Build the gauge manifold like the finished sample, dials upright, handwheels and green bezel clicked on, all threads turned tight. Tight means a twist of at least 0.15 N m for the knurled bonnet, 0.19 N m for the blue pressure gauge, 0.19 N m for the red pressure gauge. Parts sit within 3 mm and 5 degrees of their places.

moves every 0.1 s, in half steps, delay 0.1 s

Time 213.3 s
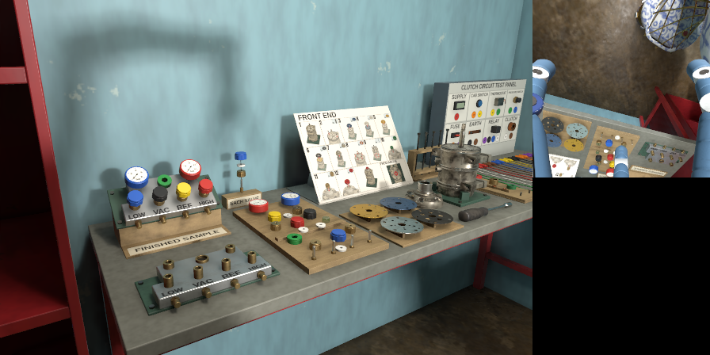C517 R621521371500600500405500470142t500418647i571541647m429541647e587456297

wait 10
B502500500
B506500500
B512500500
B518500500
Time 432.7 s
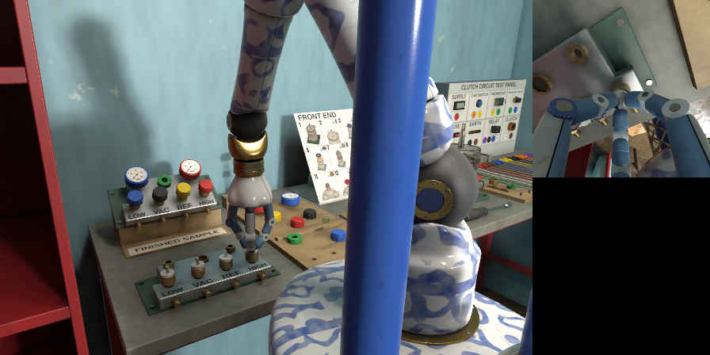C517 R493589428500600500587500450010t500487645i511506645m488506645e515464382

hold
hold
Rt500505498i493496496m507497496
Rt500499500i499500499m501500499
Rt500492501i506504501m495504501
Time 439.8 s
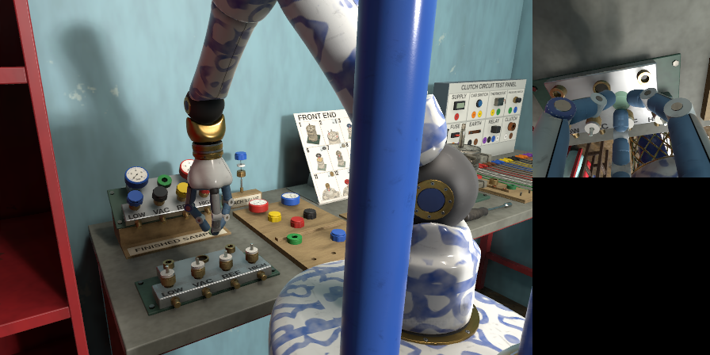C517 R472582434501600501598500482015t500484646i514508646m487507646e507469382

R484502490
hold
R502500501
hold
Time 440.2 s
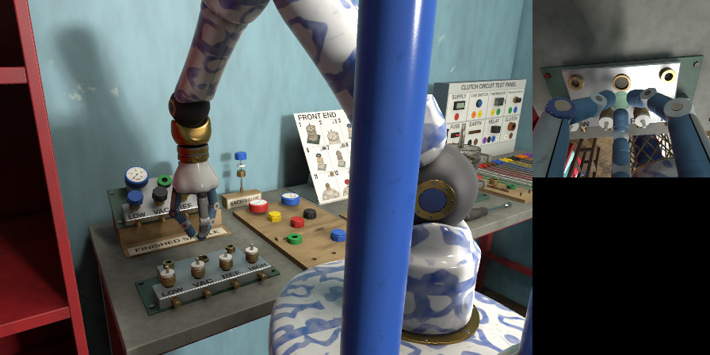C517 R467583431500600500600500490015t500484646i514508646m487507646e506469381

R502510499
R501530498
R501544498
R501546498
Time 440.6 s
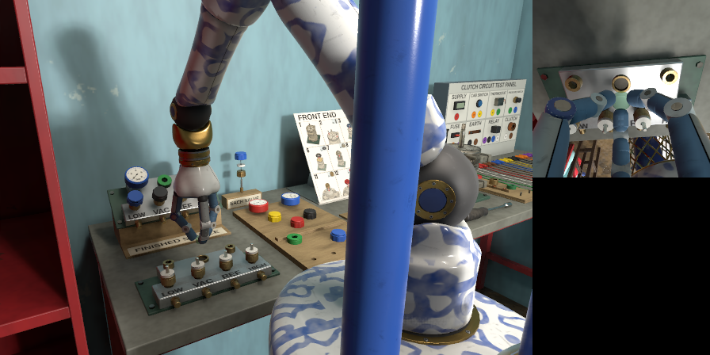C517 R467586430500600499599500490015t500484646i514508646m487507646e504470382

R502536499
R500520500
R500510500
R500506500
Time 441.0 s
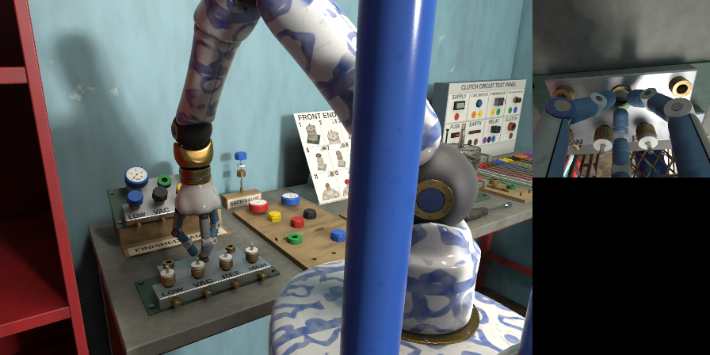C517 R467593430500600500599500490015t500484646i514508646m487507646e501474384

R501504498
R501504498
hold
hold
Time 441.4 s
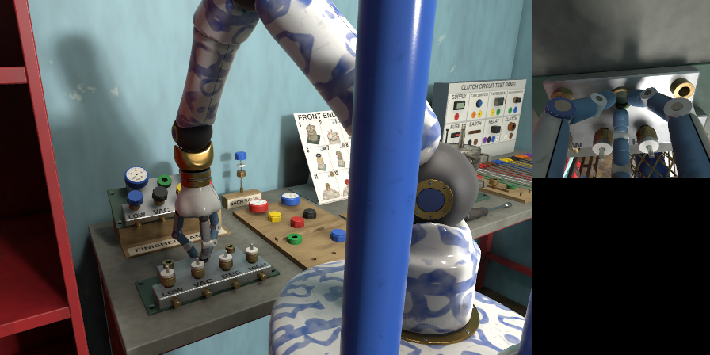C517 R467594430500600500599500490015t500484646i514507646m487507646e500474384

Rt500506497i491497496m508496496
Rt500502499i497499499m503499499
Rt500499500i501500500m499500500
R500500500t500499500i501501500m499500500
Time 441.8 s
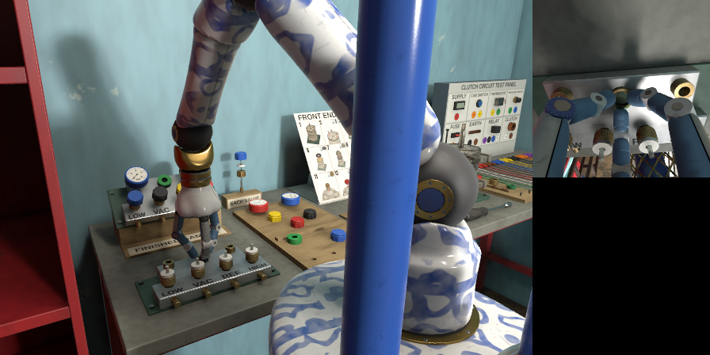C517 R467594430500600500599500490016t500484646i515508646m487507647e500474384

Rt500498500i501501500m498501500
Rt500497500i502501500m498501500
Rt500494500i505503500m494504500
Rt500489500i509506500m490506500
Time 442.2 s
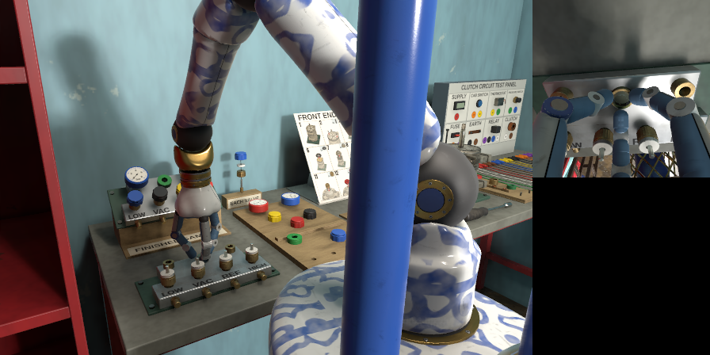C517 R467595430500600500599500490021t500481646i517509647m485508647e500474384

Rt500490500i509506500m489507500
Rt500493500
hold
hold
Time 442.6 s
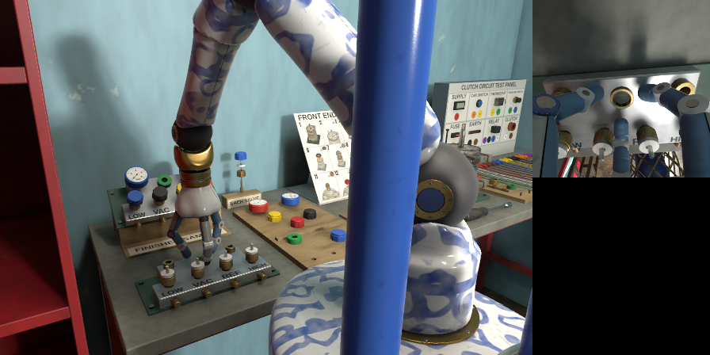C517 R467595430500600500599500490044t500470646i526515647m474515647e500474384

R500498500
R500486500
R504474501
R524466513500498500500
R545468525
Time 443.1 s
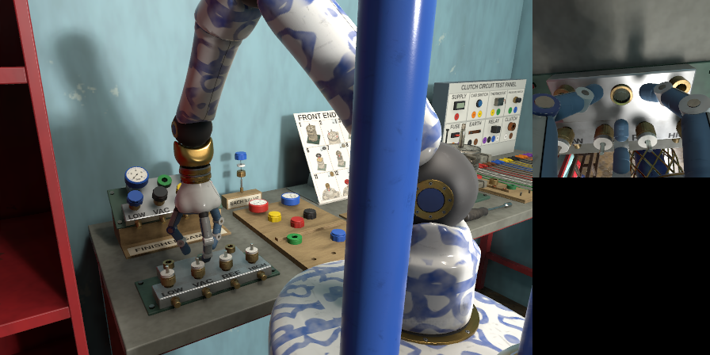C517 R468592430500600500599500490046t500469646i527515647m473516647e502473384

R568474539500496500500
R586482548500494500500
R594490552500494500500
R594496552501496498500
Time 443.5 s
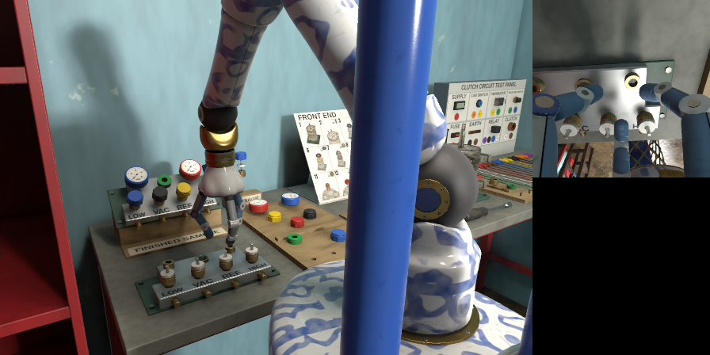C517 R481586438499600500600501493046t500469646i527515647m473516647e510468386

R594502552501496498500
R594506552500494500500
R590512549500494500500
R581514545501496498500
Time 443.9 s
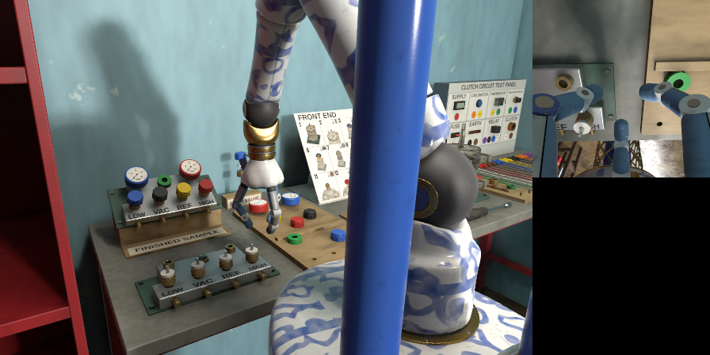C517 R502586450499600500600501497046t500469646i527515647m473516647e518467394

R565514536501496498500
R549512528
R527506516500498500500
R507502504
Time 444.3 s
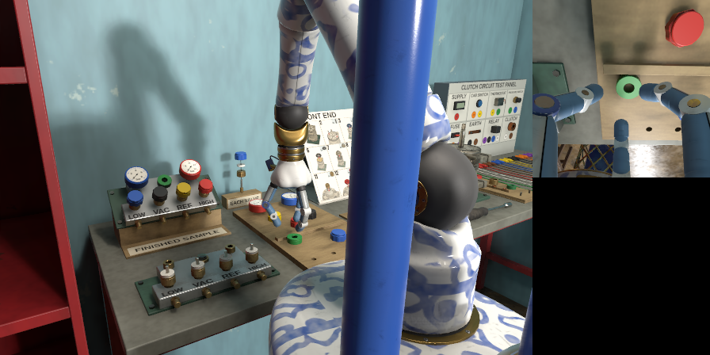C517 R516589458500600500600500500046t500469646i527515647m473516647e521469401

hold
hold
R493506488
R486514475
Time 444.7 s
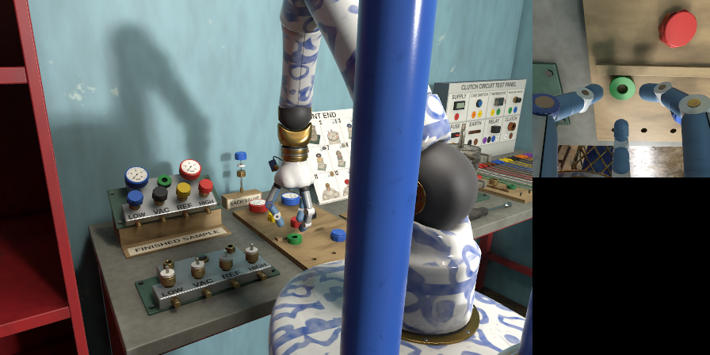C517 R517590458500600500600500500046t500469646i527515647m473516647e522469402

R481518470
R483518473
R490518483
R498520493
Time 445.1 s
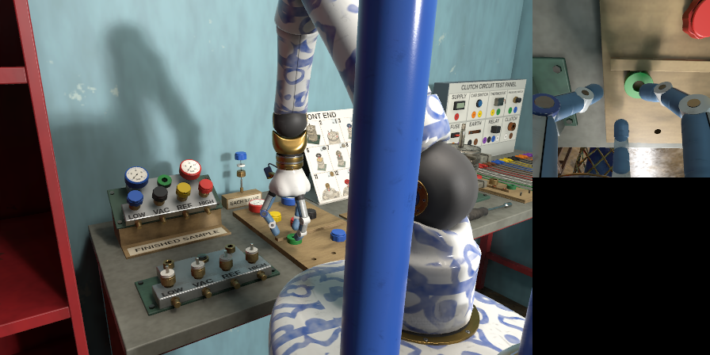C517 R514593453500600500600500500046t500469646i527515647m473516647e520469401

R500520500
R500514500
R503506495
R508502488
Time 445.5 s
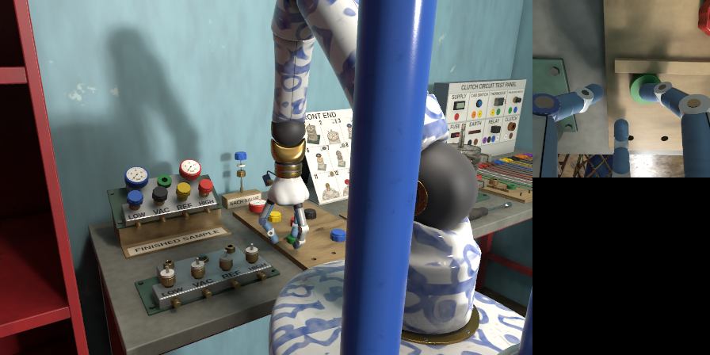C517 R514597452500600500600500500046t500469646i526515647m473516647e519471403

R508500486
R508498488
R505492491
R503484497
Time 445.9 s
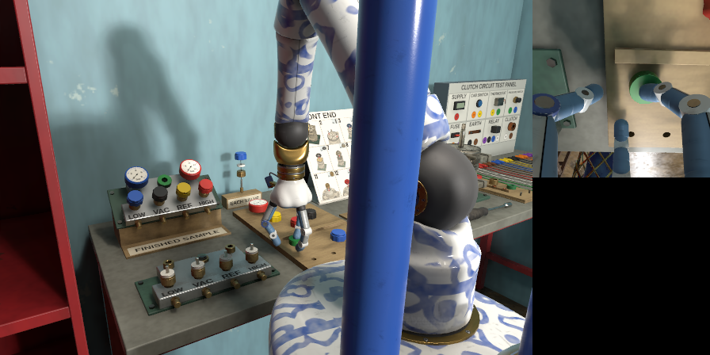C517 R515597449500600500600500500046t500469646i526515647m473516647e520470402

R504484507
R509490519
R516494531
R519494538
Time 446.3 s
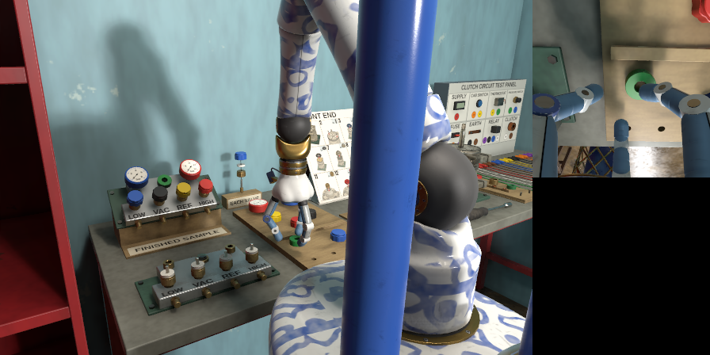C517 R516595451500600500600500500046t500469646i526515647m473516647e521469401

R514496526
hold
hold
hold
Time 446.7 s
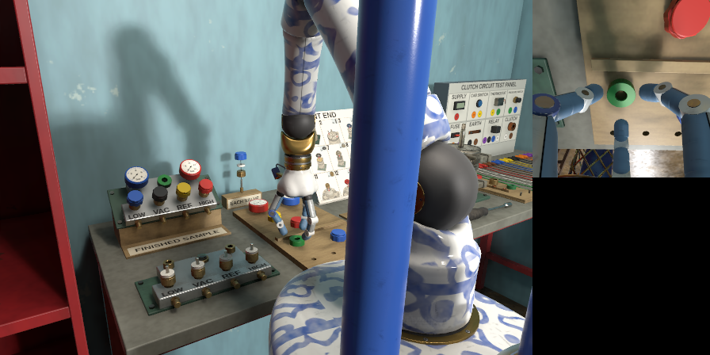C517 R519594456500600500600500500046t500469646i526515647m473516647e522470403

R499512502
R499524502
R500524500
R500516500
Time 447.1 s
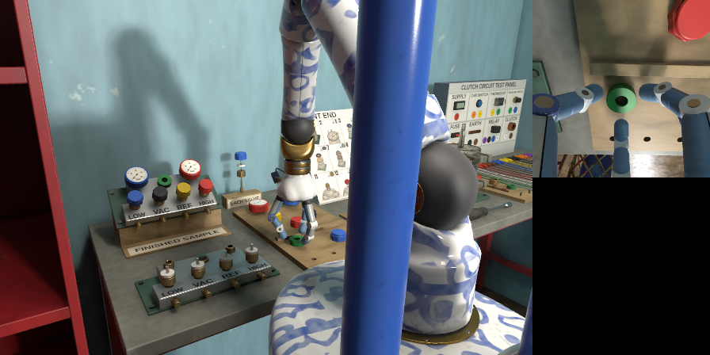C517 R519597456500600500600500500046t500469646i526515647m473516647e521471405

R500508500
hold
hold
Rt500502500i498499500m502498500
Rt500504500i496498500m504497500
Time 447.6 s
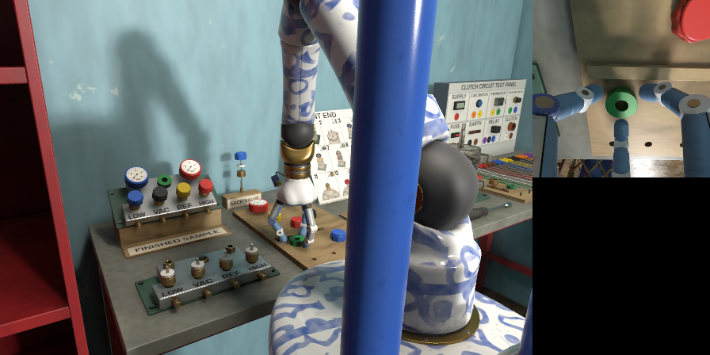C517 R519599456500600500600500500046t500469646i526515647m473516647e520472407

Rt500504500m504497500
Rt500504500i496497500m505498500
Rt500504500i496497500m505498500
Rt500504500i496497500m505498500
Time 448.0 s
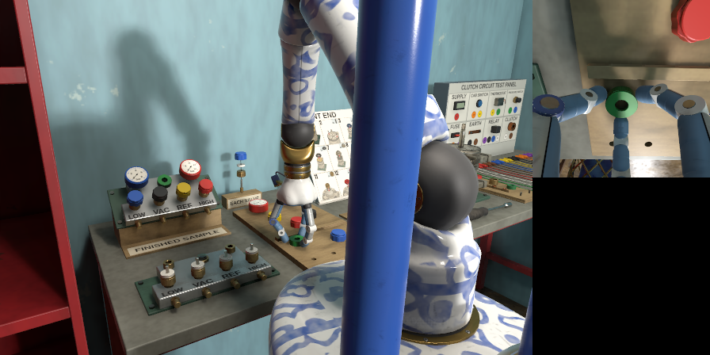C517 R519599456500600500600500500035t500474646i522513647m478513647e520472407

Rt500499500i499500500m501499500
Rt500505498i492496496m508495496
Rt500512495i484491492m516491492
Rt500517493i479489489m521489489
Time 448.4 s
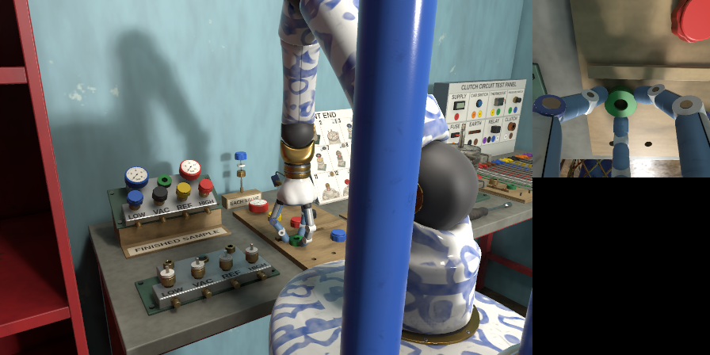C517 R519599456500600500600500500032t500475646i521511646m480511646e520472407

Ri481489490m519489490
R500494500
R498486499
R488476492
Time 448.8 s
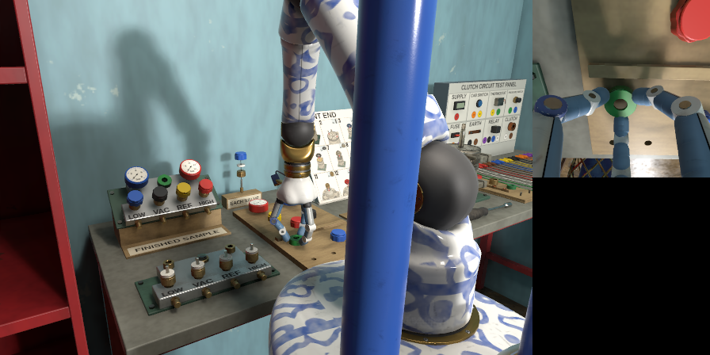C517 R519598456500600500600500500029t500477646i519511646m481511646e521472406

R473468486
R450466476
R432468467
R421470462
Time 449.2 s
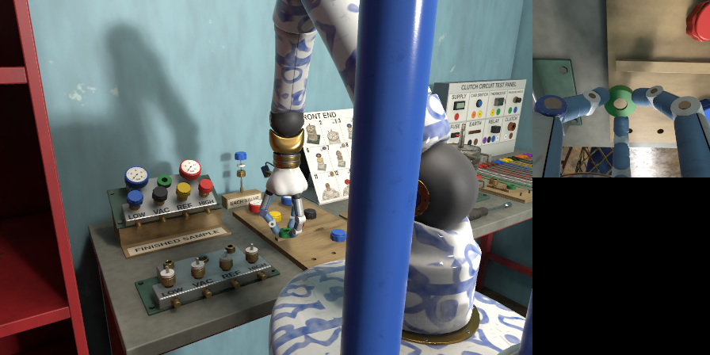C517 R511591452500600500600500500028t500477646i518511646m481511646e520469400

R418472459
R418476459500500500500i484489491
R418478459
R418482459
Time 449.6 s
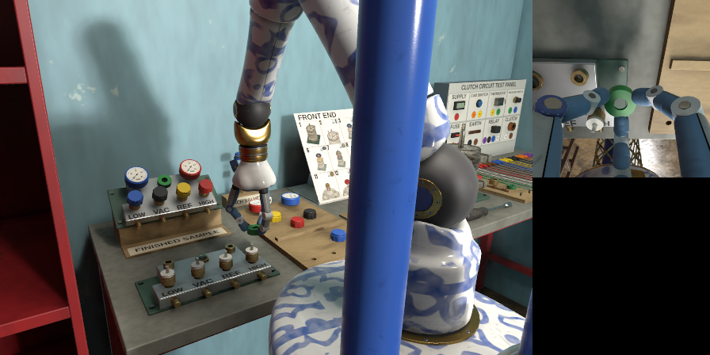C517 R493585443500600500600500500028t500477646i518511646m481511646e515467390

R416486459
R420490460
R426494466
R439500471
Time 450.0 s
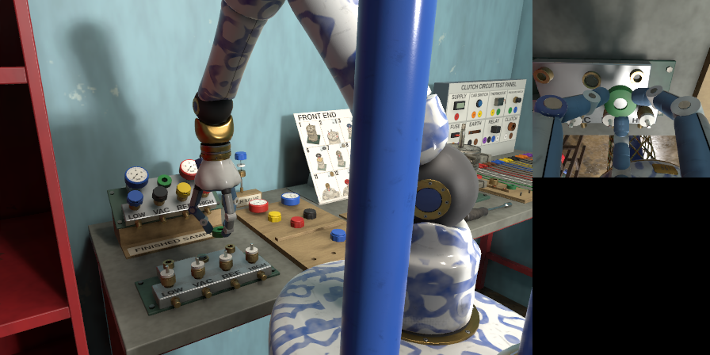C517 R475583434500600500600500500028t500477646i518511646m481511646e510467384

R456504478i484489491m517488490
R476504487
hold
hold
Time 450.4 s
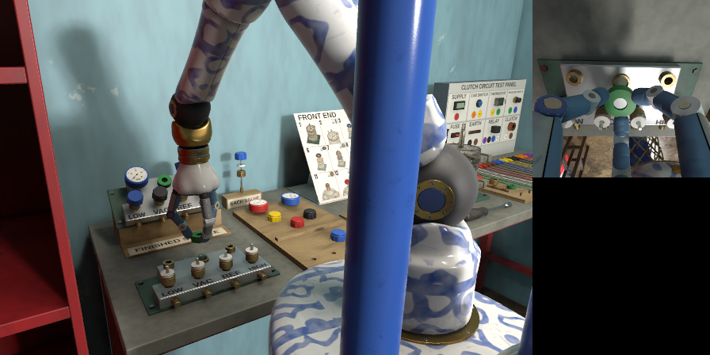C517 R467583430500600500600500500028t500477646i518511646m481511646e506469382

hold
R502518501
R504538501
R501546502
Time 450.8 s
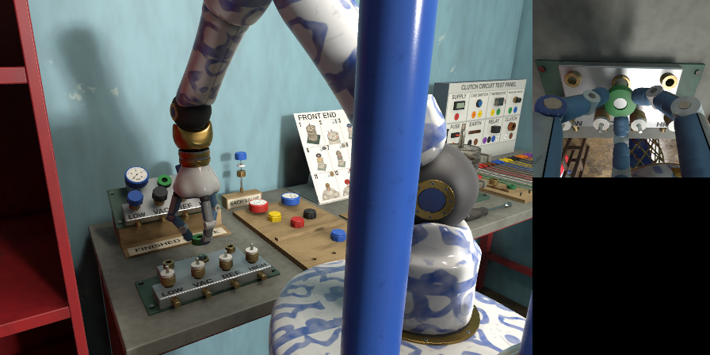C517 R468586430500600500600500500028t500477646i519511646m481511646e506470382

R502542501
R502528499i485488491m517488490
R500514500
R500506500
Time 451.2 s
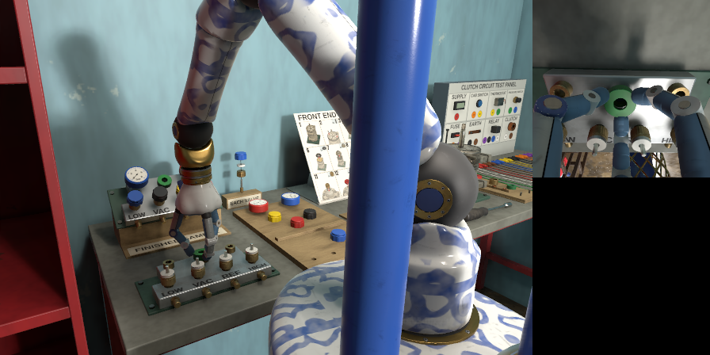C517 R468594431500600500600500500028t500477646i519510646m481511646e502473385

R500506500
hold
hold
Rt500512495i488492494m512490493
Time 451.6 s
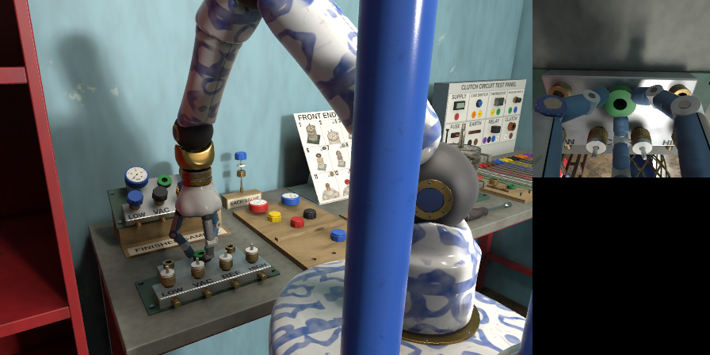C517 R468594431500600500600500500028t500477646i519510645m481511646e501474385

Rt500504498i496497498m504497498
Rt500499500i501500500m500501500
Rt500499500i501500500m500501500
R498502499i501500500
